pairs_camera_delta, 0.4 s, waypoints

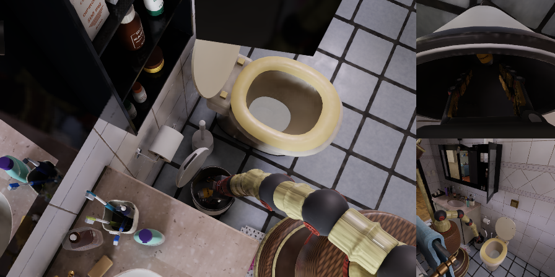R -7 221 2016, -42 16 90, -18 95 -26, 72. Camera 2135, 0 -26 -97

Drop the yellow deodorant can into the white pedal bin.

position x=+1 y=-28 z=-103 rotation rx=+0.0 ry=+0.0 rz=-0.4
